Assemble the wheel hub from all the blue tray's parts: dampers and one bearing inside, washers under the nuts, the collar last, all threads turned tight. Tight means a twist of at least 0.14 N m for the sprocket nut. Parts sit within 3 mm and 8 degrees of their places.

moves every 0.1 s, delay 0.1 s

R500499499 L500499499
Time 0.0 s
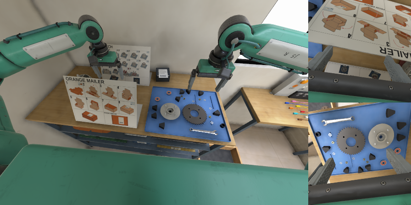C554 R553584330500600500400500508110e638541293 L443590356500600499400500509110e364547308 E505553

R500496499 L500496499
R500489499e499491501 L500489499e501491502
R500482498e500483501 L500481498e501482502
R500478498e500478501 L501477498e501477501
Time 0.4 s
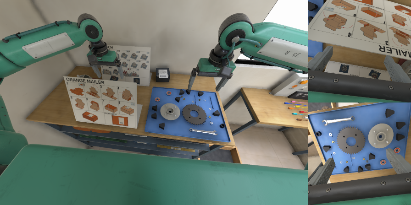C554 R553583330500600500400500508110e638542293 L443590357500600499400500509110e364549308 E505553

R501480498e500480501 L501479498e501479502
R501485499e500486501 L500485499e502485501
hold
hold
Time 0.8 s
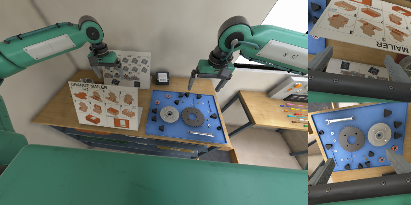C554 R553584330500600500400500508110e638542293 L443591357500600499400500509110e364547308 E505553

hold
hold
hold
R505501496500500500460 L502494498501500501500
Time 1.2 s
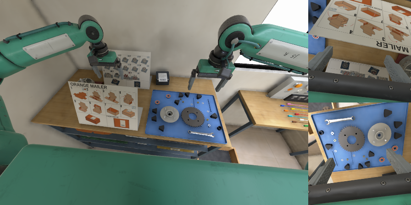C554 R553584329500600500400500508110e638541293 L443590356500600499400500509110e364547308 E505553

R512503493500502500460 L505489498503500503500
R524508489500507500460 L509482497505501505500
R534512485500513500480 L513474495507501507500
R540514482500520500500 L517465494509501509500e519477514
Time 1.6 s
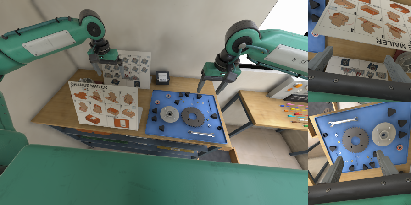C554 R560586326500600500401500515061e642543288 L446585356495600505401494510110e366545310 E505553

R541514482500525500500 L519460494510502511500e523460512
R541515482500527500500 L519459495510502512500e526445507
R540515482500528500500 L518459495510502511500e528438500
R539514482500528500500 L518458494511502511500e531435494
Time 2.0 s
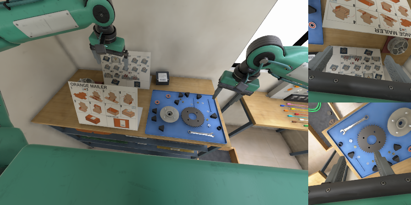C554 R577593320500600500413500550060e653548270 L453569354479596519403477510110e375529314 E505553

R539514482500527500500 L517458494511501511500e533438489
R539514482500527499500 L517458494510501511500e535442486
R540515482500528499500 L518457494510502511500e538442480
R539514483500528500500 L518457495511502511500e539445477
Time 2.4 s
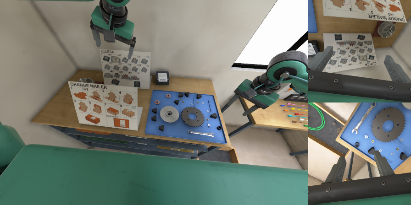C554 R594600313500600500441500580060e659552249 L460551353465587534409460507110e388502310 E505553

R539514483500528500500 L518457494511502511500e540450473
R539514483500528499500 L517458494511502511500e538461476
R539515482500527499500 L517458494511501511500e535471482
R538514483501527500500 L517458495511501511500e533478486
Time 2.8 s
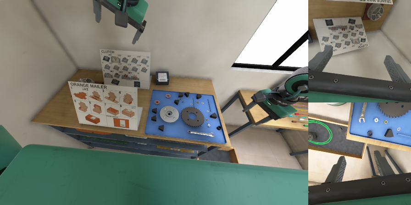C554 R614607305500600500483500599060e661555225 L469531351451571550418443501110e407478297 E505553

R538514483500528500500 L517457495510502511500e532480486
R539514483500528499500 L517457494510502511500e530482484
R538514482500527499500 L517458494511502511500e530483484
R538514482500527500500 L515463494510501510500e526487486
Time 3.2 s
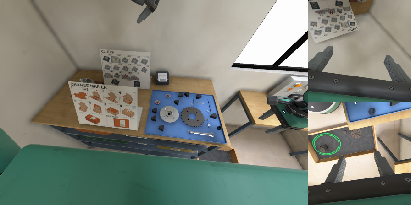C554 R631614298500600500525500597060e659556209 L478513349442554561428430493110e420470290 E505553

R539514482500527500500 L512469495508501508500e522490488
R538514483500522499500 L507478496505501505500
R535513485500516499500 L503487498503501503500
R525509489500508499500 L500494499
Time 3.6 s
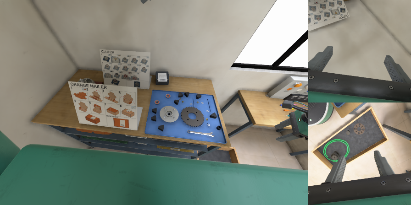C554 R647621292500600500555500584060e656556199 L482503348438543566435425488110e426467286 E505553

R515505492500503499500 L498498499501500501500
R506501496
hold
hold
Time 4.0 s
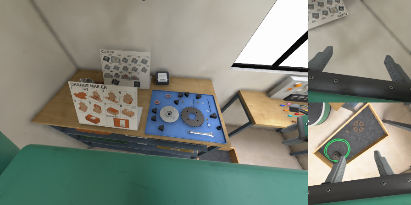C554 R652622290500600500557500582060e655556197 L482503348438542566435425487110e427467286 E505553

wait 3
R498498499 L497499498
R497497499
Re499503500
L498499498
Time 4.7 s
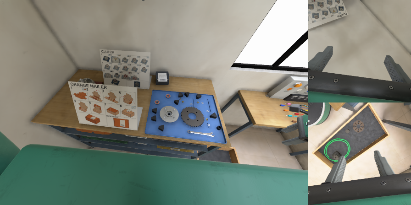C554 R651622290500600500557500582060e655556197 L482502347438542566435425487110e426467286 E505553

hold
hold
B502506505
B507519514
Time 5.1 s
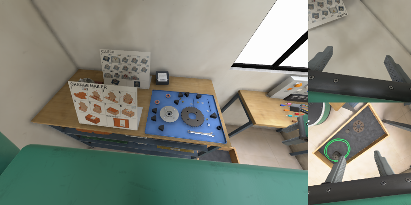C553 R651622290500600500557500582060e654556197 L482502347438542566436425487110e425467286 E505553

R497498500500500500500 B512535525
B515546532
B517551536
B517550536
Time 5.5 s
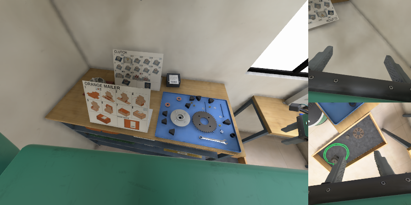C554 R650621290500600500557500582060e657556194 L480502348438542566435425487110e427467285 E505553

B514543531
B509530522
B505514512
R504501496
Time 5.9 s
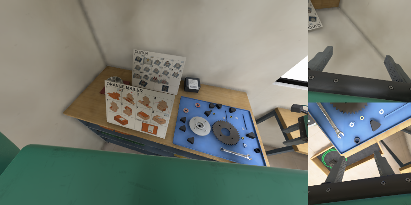C554 R653621289501600500557500582060e657556195 L482502347438543566435425488110e429466284 E505553

B500500501
B500502501
B501503502
B502504502
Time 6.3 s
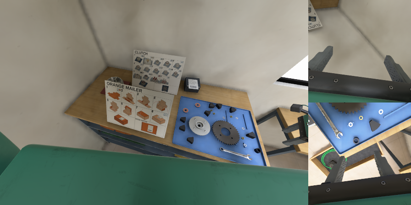C553 R651622290500600500557500582060e654556197 L482502347438542566436425487110e425467286 E505553

B502505503
B502506504
B502506504
B502506505
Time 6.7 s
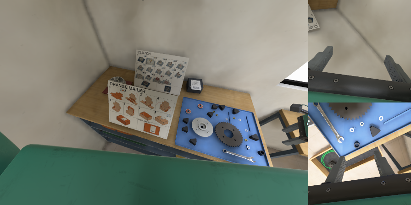C554 R652621289500600500557500582060e656556196 L482502347438542566435425487110e427466285 E505553

B502507505
B503508506
B503509506
B503509507
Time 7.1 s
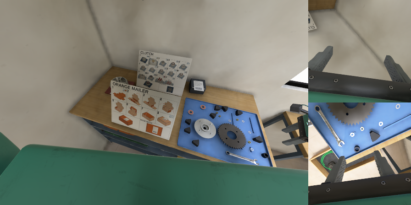C554 R651621290500600500557500582060e655556196 L482502347438542566435425487110e427466286 E505553

B504510507
B504510507
B503510507
B503510508
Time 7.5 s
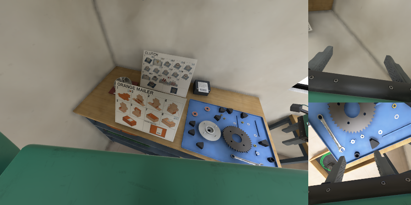C554 R651622289500600500557500582060e655556196 L482502347438542566435425487110e426466285 E505553

B504510508
B504510508
B504510507
B504510507
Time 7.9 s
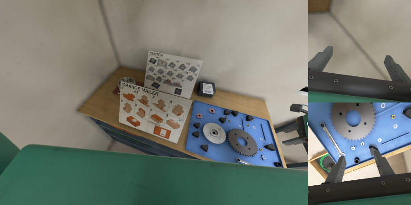C554 R651621290500600500557500582060e656556196 L482502347438542566435425487110e427466285 E505553

B504510507
B503510507
B503509507
B503509507
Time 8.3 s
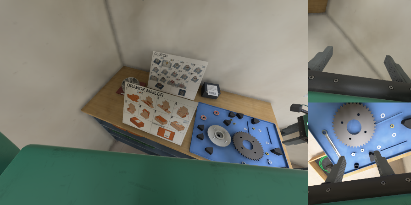C554 R651621289500600500557500582060e656556196 L482502347438542566435425487110e427466285 E505553

B503508506
B502508505
B502507505
B502506505
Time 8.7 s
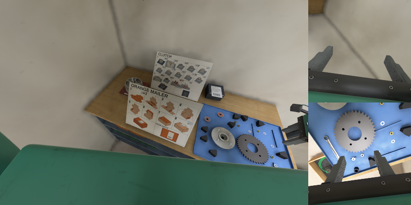C554 R651622289500600500557500582060e656556196 L482502347438542566435425487110e427466285 E505553

B503505504
B502505503
B501504503
B501503503
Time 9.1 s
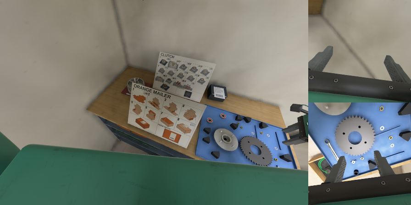C554 R651622289500600500557500582060e655556196 L482502347438542566435425487110e427466285 E505553

B501502502
hold
hold
hold
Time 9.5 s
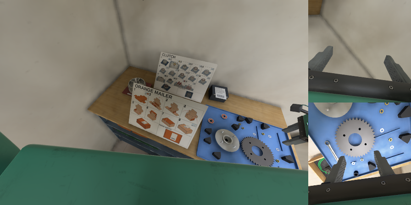C554 R652621289500600500557500582060e655556196 L482502347438542566435425487110e426466285 E505553

hold
hold
hold
hold
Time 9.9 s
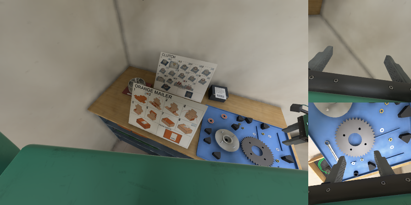C554 R651621289500600500557500582060e655556196 L482502347438542566435425487110e426466285 E505553

hold
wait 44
E496499
E476497
E444493
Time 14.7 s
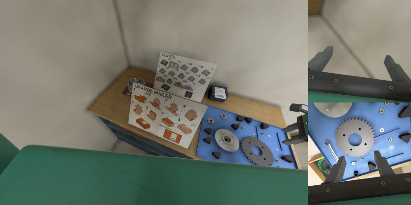C553 R651621291500600500556500583060e655556198 L481502347437542566435425487110e426467285 E504553

E412488
E393486
E393486
E414489
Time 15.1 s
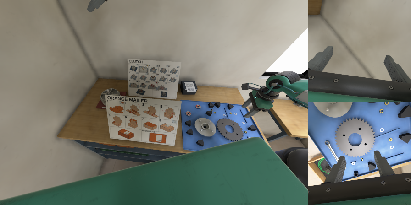C551 R621622339500600500524500597060e657557254 L442503333418542540444425465110e412467255 E484551

E447493
hold
hold
hold
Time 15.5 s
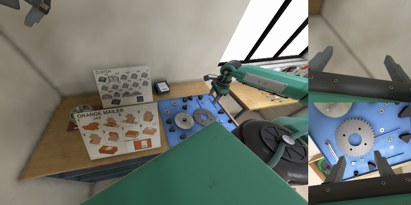C549 R592623364500600500501500600060e647558290 L419504316411542519454425453110e408468234 E470549

hold
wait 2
R492499499 L500501496497501500500e504499500
R482499500 L500503495492503500500e507496497
R466499501 L501505492485505500500e509495495
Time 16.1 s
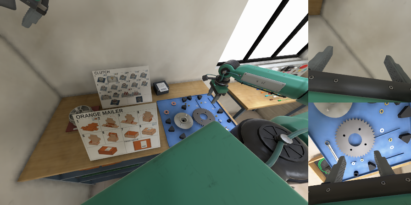C549 R590623365500600500500500600060e647558292 L419504315411542519454424454110e409468233 E470549

R451498502 L502507489479507499500e504498498
R440499503500499500500 L502510487473509498500e497502502
R436500504 L502512486469511498500e493504505
R437508504 L503513486468513497500e499501501
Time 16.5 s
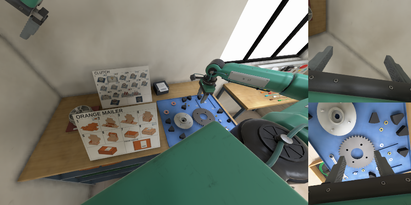C549 R567623367500600500499500600060e638558312 L420508311414549513449414490110e408467232 E470549

R441518503 L505512485468514496500e504498497
R446530502501499500500 L508511483468515496500e499500500
R451538501 L508511483468516495500e499500501
R454544502 L506511484469516494500e501499499
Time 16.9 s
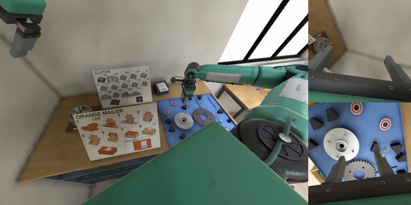C549 R543633368501600500499500600060e624560333 L423514305419558505448425541110e409467230 E470549

R456545503 L506511485470517494500e496502502
R464547502500499501500 L507511485470518493500e491506506
R474546501 L507510485471518492500e496502502
R486535500 L508509484472518491500e496502502
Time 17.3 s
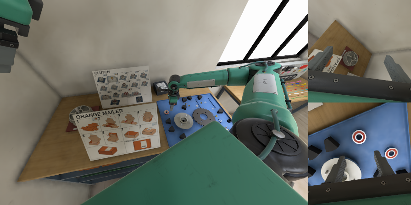C549 R527651369500600500498500600060e611565344 L425518300424565497457453577110e407468230 E470549

R495521499501500500500 L510508483473519491500e497502501
R500509498 L510509484473520490500e497502502
L510509485474521489500e492505506
L510509485474522488500e487509510
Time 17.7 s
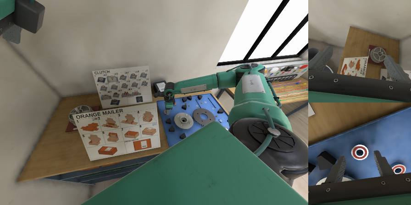C549 R523662370500600500498500600060e606569347 L430522293433573488482500598110e405469230 E470549

L509508486475522488500e493505505
L508506488479519489500e495503503
L508505489483516490500e492506507
L506503491489511493500
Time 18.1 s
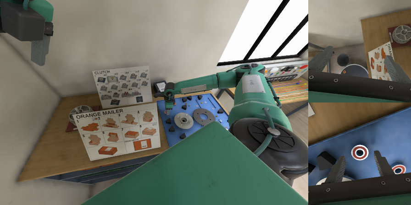C549 R523662370500600500498500600060e606569347 L434526288441579481515533593110e402471232 E470549

L503502494494507496500
L501501497497503498500
hold
hold
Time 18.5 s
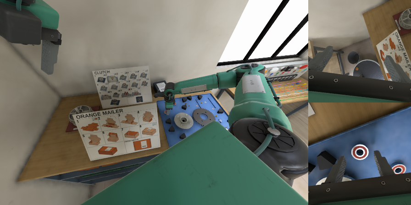C549 R523662370500600500498500600060e606569347 L435527287444580479525540588110e400472233 E470549

hold
R499502499500500500490
R499506499
R499510499 L499499498
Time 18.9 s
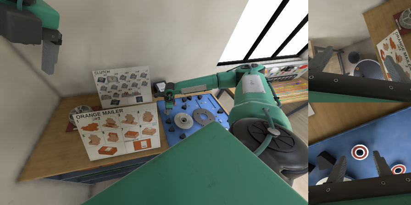C549 R523663370500600500498500600050e605569348 L435527287444580479525541588110e400472233 E470549

R499512500
R499510499
R499507498
hold
